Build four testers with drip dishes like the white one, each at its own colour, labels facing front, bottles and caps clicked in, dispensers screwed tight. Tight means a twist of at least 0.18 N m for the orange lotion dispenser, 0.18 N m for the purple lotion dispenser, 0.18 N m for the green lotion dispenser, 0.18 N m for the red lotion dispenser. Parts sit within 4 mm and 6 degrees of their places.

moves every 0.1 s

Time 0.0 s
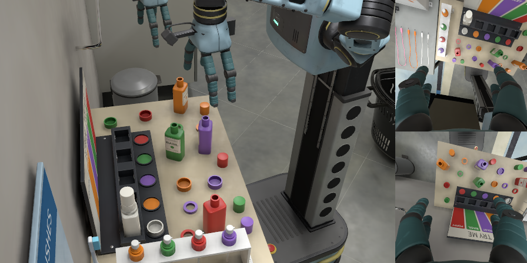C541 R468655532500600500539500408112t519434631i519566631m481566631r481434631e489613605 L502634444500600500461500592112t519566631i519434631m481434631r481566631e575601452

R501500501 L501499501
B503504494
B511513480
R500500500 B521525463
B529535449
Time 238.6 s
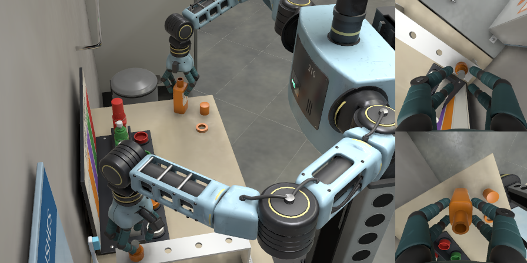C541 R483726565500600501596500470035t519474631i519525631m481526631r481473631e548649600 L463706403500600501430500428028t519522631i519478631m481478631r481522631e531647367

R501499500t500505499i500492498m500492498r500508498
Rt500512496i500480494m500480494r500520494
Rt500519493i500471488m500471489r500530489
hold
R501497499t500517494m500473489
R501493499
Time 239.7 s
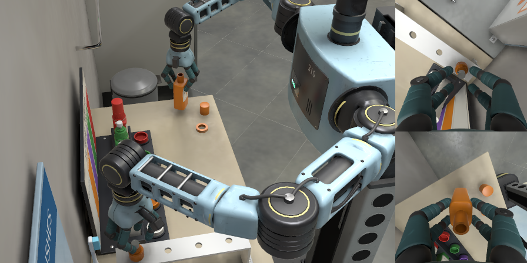C541 R484719561500600501596501472030t519477630i519523631m481523630r481476630e548649600 L463706403500600501430500428028t519522631i519478631m481478631r481522631e531647367

R506474437500492500500
R504473427500491500500e451488484 Le499500500
R501473423500491500500e443483475
R498473423499491500500e439479467
R494474424499491500500e439477458 Le499498501
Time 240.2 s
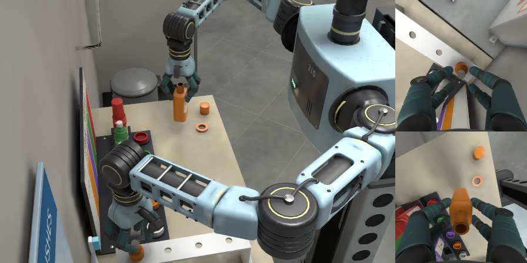C541 R484707529499600501599501485030t519477630i519523631m481523630r481476630e527643592 L463706403500600501430500428028t519522631i519478631m481478631r481522631e531648367

R490474425499491499500
R486476426499491500500
R481479427499490500500
R477482427499490500500
R472486428499490500500e465491431
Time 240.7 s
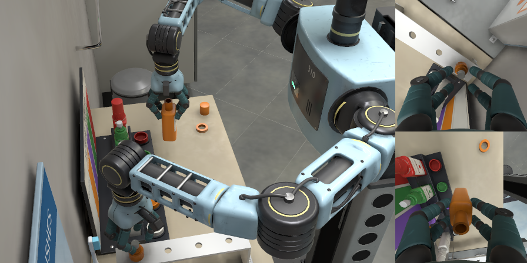C541 R477698499500600502600500498030t519477630i519523631m481523630r481476630e503635567 L463706403500600501430500428028t519522631i519478631m481478631r481522631e531647367

R468491430499491501500e472496429
R463498432499491501500e479501427
R461505435499491501500e485509424
R461516441498491501500e492516428
R464525450498493502500
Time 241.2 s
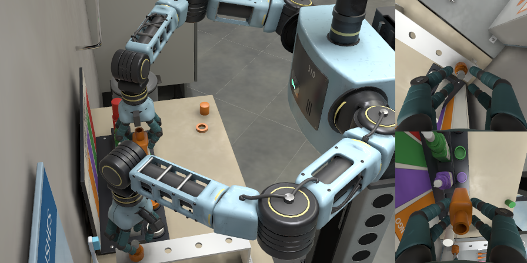C541 R459697465502600502599498514030t519477630i519523631m481523630r481476630e493636533 L463706402500600501430500428028t519522631i519478631m481478631r481522631e531646367

R473533466499495502500
R483538481499497502500
R492538493
R497534500
R499523502
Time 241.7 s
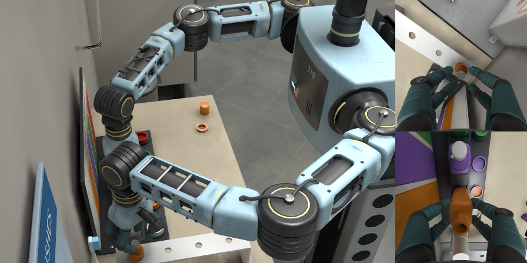C541 R451714456501600501598499519031t519476630i519523631m481523631r481475630e494647519 L463706402500600501430501428028t519522631i519478631m481478631r481522631e531647367

hold
R501503501
hold
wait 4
R501498502
hold
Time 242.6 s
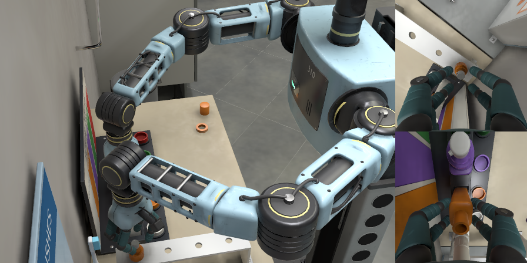C541 R451717456500600501598500519031t519476630i519523631m481524631r481475630e494648519 L463706402500600501430501428028t519522631i519478631m481478631r481522631e531647367

hold
hold
R501500502
R501501503499499499500
R501503503
R501503502t499516495i501472488m501472488r501528489
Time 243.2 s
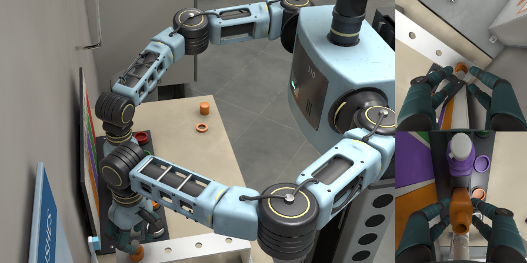C541 R451718456501600500598499520031t519476630i519523631m481524631r481475630e494649519 L463706402500600501430501428028t519522631i519478631m481478631r481522631e531647367

R501504502
R501504501
R501505501
R502505501
R502505502
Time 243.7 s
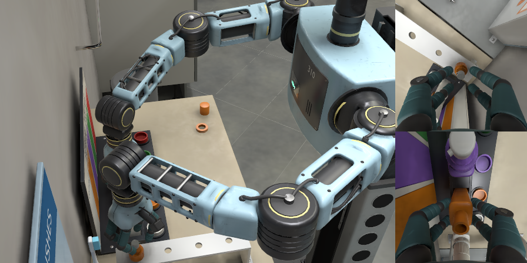C541 R451721456501600500598499520031t519476630i519523631m481524631r481475630e494650519 L463706402500600501430501428028t519522631i519478631m481478631r481522631e531647367

R502504502
R501504501
R501504501e501499495
R501505501e501501495
R501504501
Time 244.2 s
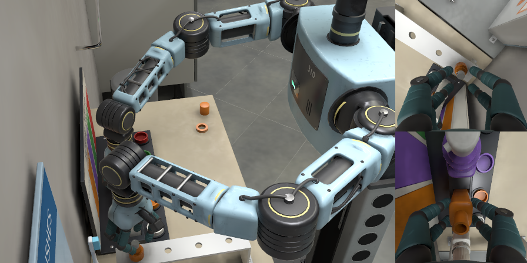C541 R451723456501600500598499520031t519476630i519523631m481524631r481475630e494651518 L463706402500600501430501428028t519522631i519478631m481478631r481522631e531646367

R502504502
hold
R501499501
R501499501
hold
R501499502
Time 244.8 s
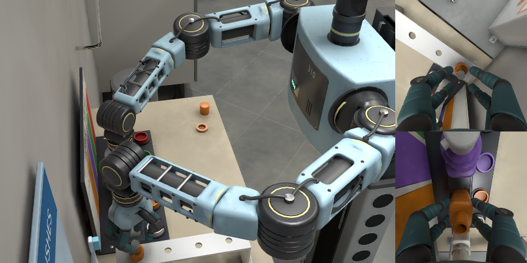C541 R451724456501600500598499520031t519476630i519523631m481524631r481475630e494651518 L463706402500600501430501428028t519522631i519478631m481478631r481522631e531646367

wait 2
R501498502t500513496i501477491m501477491r501523492
Rt500505499i500491498m500491498r500509498
Rt500499500i500501500m500501500r500499500
R501496502t500497500i500503500m500503500r500497500
R501491501t500496500i500504500m500505500r500496500
R501484501t500495500i500506500m500506500r500495500
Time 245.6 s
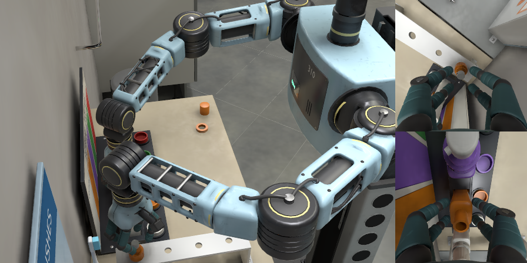C541 R451722457501600500598499520039t519472630i519527631m481528631r481471631e494651519 L463706402500600501430501428028t519522631i519478631m481478631r481522631e531646367

R502475501
R503467504r500498500
R508462512m500501500
R514461522t500504500i500496500m500496500r500504500
R522466537m500495500e498477547
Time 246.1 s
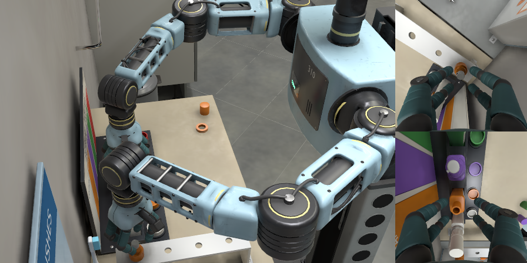C541 R454707461500600500598500520043t519471631i519530631m481530631r481470631e493644526 L463706402500600501430501428028t519522631i519478631m481478631r481522631e531646367

R529474551t500501500i500499500m500499500r500501500e502478560
R535486560t500504500i500492499m500492499r500508499
R538497564t500501500i500498500m500499500r500502500
R538507564501500499500t500507499i500489498m500489498r500510498
R538516564t500500501i500502501m500501501r500499501
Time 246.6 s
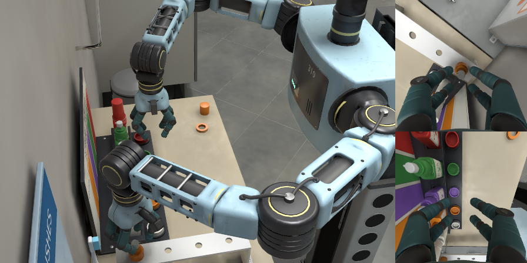C541 R469703488499600499598501520030t519476630i519522630m481522630r481477630e497638556 L463706403500600501430501428028t519522631i519478631m481478631r481522631e531646367

R538523564501501499500t500499501e529507559
R539529564i500505501m500505501r500496501
R539533564
R539536564
R539538563
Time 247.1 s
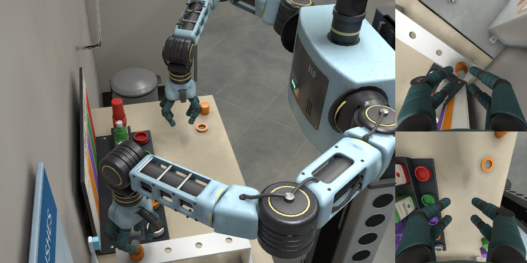C541 R485715514499600499598501519036t519474631i519526631m481526631r481474631e515643583 L463706403500600501430501428028t519522631i519478631m481478631r481522631e531646367

R539539562
R536538557
R531537549
R522535534
R513532520
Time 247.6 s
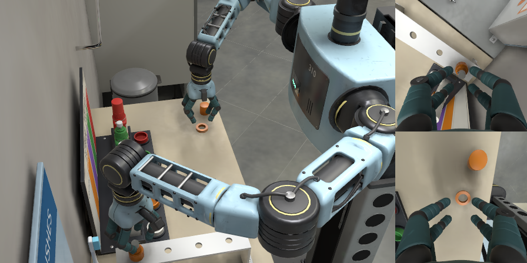C541 R500734539500600499598500519037t519474631i519527631m481527631r481474631e539650597 L463706403500600501430500428028t519522631i519478631m481478631r481522631e531647367

R506524508
R502516503
hold
R501502500
hold
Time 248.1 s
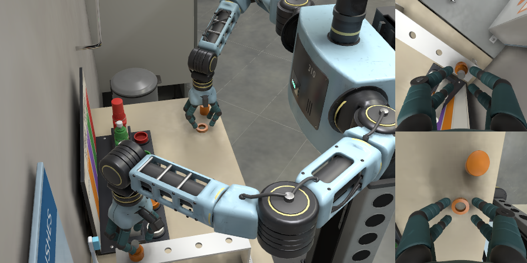C541 R501740540500600500598500519037t519474631i519527631m481527631r481474631e539651597 L463706403500600501430500428028t519522631i519478631m481478631r481522631e531647367

hold
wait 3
R501500499
R501500498
hold
hold
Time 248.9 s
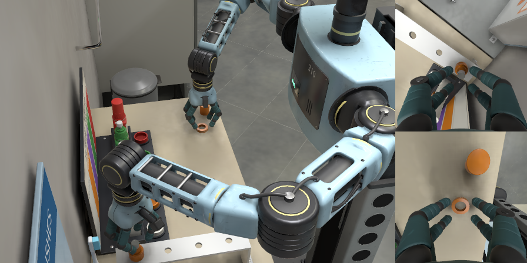C541 R500740539500600500598500519037t519474631i519527631m481527631r481474631e538651597 L463706403500600501430500428028t519522631i519478631m481478631r481522631e531647367

R501499499
hold
hold
R501505500
R501510500t500501500i500498500m500499500r500501500
R501513500t500505499i500493499m500493499r500506499
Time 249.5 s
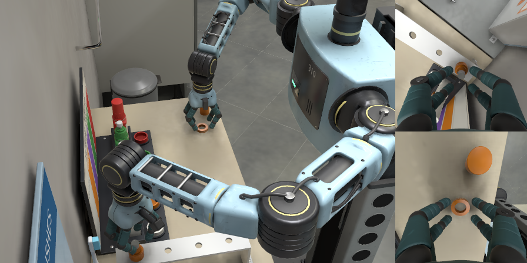C541 R501742539500600500598500519035t519474631i519526631m481526631r481474631e537651596 L463706403500600501430500428028t519522631i519478631m481478631r481522631e531647367

R500512500t500505500i500495500m500495500r500505500
R501509500t500505500i500495500m500495500r500507500
R501505500t500504500i500495500m500495500r500504500
Rt500505500i500495500m500495500r500504500
Rt500505500i500495500m500495500r500504500
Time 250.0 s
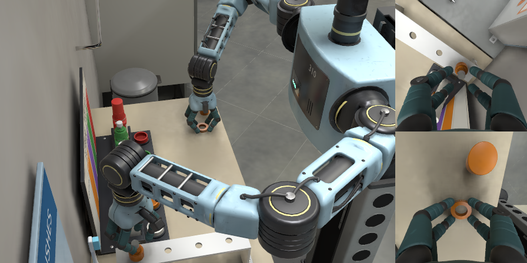C541 R501745539500600500598500519021t519482631i519519631m481519631r481481631e535652596 L463706403500600501430500428028t519522631i519478631m481478631r481522631e531646367

Rt500502499i500496499m500497499r500503499
Rt500505498i500491497m500491497r500509497
Rt500508496i500485494m500485494r500514494
R500500500t500509497i500485494m500485494r500515494
R501495500m500487495r500514495
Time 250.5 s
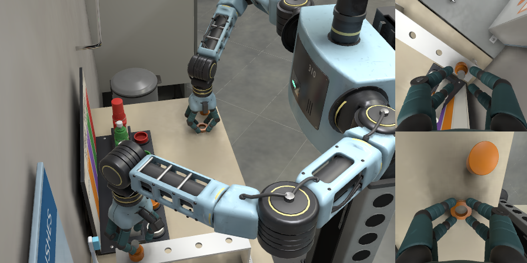C541 R500745539500600500598500519016t519484630i519516630m481516630r481484630e535652596 L463706403500600501430501428028t519522631i519478631m481478631r481522631e531647367

R501488500t499507498
R499479497
R496473491
R489469478
R480467464
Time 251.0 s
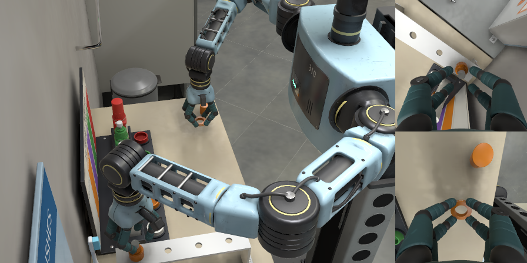C541 R499736536500600500598500519016t519484630i519516630m481516630r481484630e536650596 L463706403500600501430500428028t519522631i519478631m481478631r481522631e531647367

R472467450e447490472
R467466442
R465465438
R465465437
R466467437
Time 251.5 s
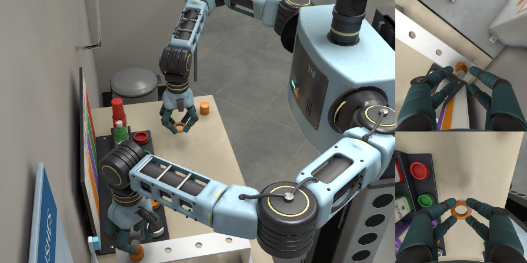C541 R483721511501600501598499519016t519484630i519516630m481516630r481484630e511645579 L463706403500600501430500428028t519522631i519478631m481478631r481522631e531647367

R466469437
R465471437e466487440
R465474437
R464479437
R465484437
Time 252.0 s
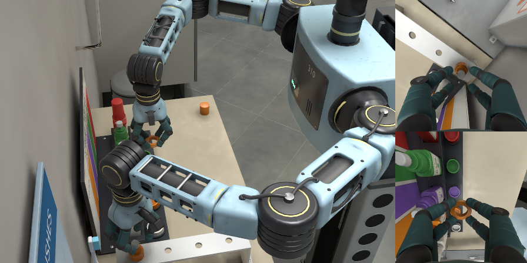C541 R465707479501600501598499519016t519484630i519516630m481516630r481484630e495641552 L463706402500600501430500428028t519522631i519478631m481478631r481522631e531646367

R465491439
R467497443
R473503454
R480508468
R489513483
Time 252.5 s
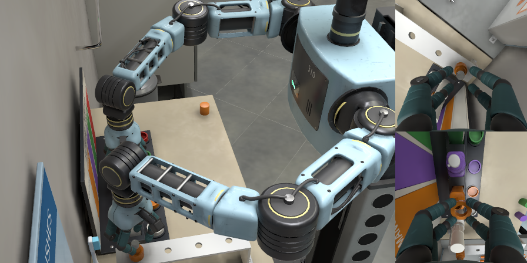C541 R453707457502600501598498519016t519484630i519516630m481516630r481484630e493644523 L463706402500600501430501428028t519522631i519478631m481478631r481522631e531646367

R494515494
R498512501
R499506503
hold
hold
hold
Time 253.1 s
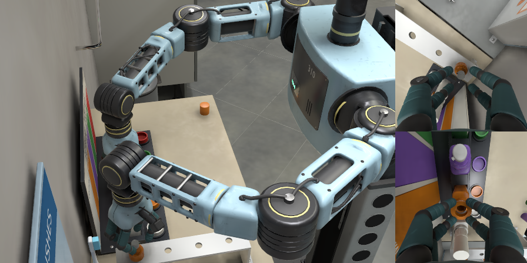C541 R451711456500600500598500519016t519484630i519516630m481516630r481484630e493647520 L463706402500600501430501428028t519522631i519478631m481478631r481522631e531646367

hold
R501500502
R501500503
hold
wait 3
R501501502
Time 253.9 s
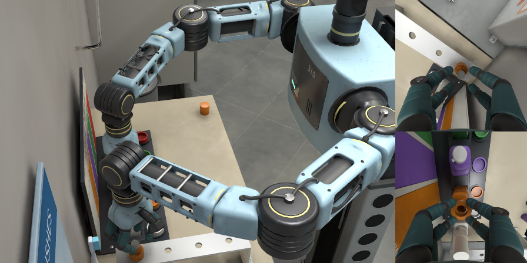C541 R451711456500600500598500519016t519484630i519516630m481516630r481484630e493647520 L463706402500600501430501428028t519522631i519478631m481478631r481522631e531646367

R501502502
R501504501
R501505501
R501506501e501501497
R501499502e501500499
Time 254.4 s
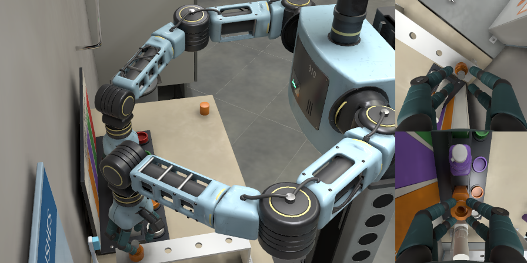C541 R451712456500600500598500519016t519484630i519516630m481516630r481484630e493647520 L463706402500600501430500428028t519522631i519478631m481478631r481522631e531646367

Re500501498
hold
hold
hold
hold
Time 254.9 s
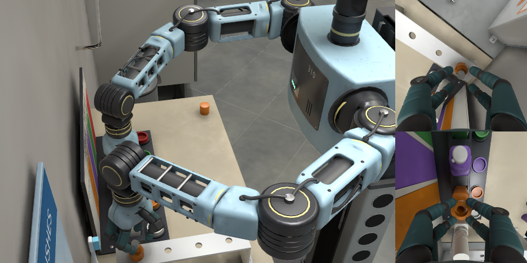C541 R451712456500600500598500519016t519484630i519516630m481516630r481484630e493647520 L463706402500600501430501428028t519522631i519478631m481478631r481522631e531647367

R501499501
R501498500
R501499500
R502502500500500501500
R502504501
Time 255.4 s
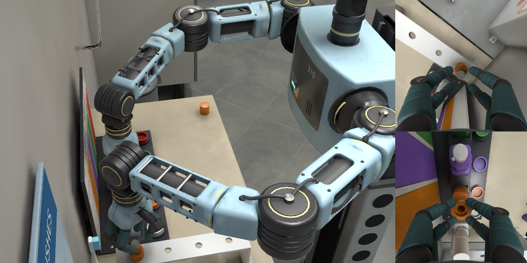C541 R451712456500600500598500519016t519484630i519516630m481516630r481484630e493647520 L463706402500600501430501428028t519522631i519478631m481478631r481522631e531646367

R501505501
R501505501
R501505501
R501504501
R501504501
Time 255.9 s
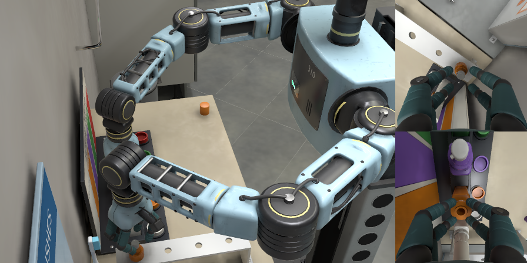C541 R451715456500600500598500519016t519484630i519516630m481516630r481484630e493648520 L463706402500600501430501428028t519522631i519478631m481478631r481522631e531646367

R501504501
R501505502
R501505502
R501505502
R502504501
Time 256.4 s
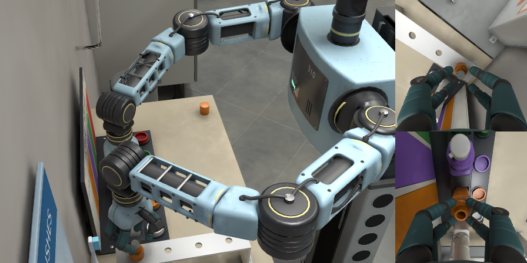C541 R451717456499600500598501519016t519484630i519516630m481516630r481484630e494650520 L463706402500600501430501428028t519522631i519478631m481478631r481522631e531646367

R502504501
R501504501
R501502501
hold
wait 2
Rt500507497m500489496r500514494
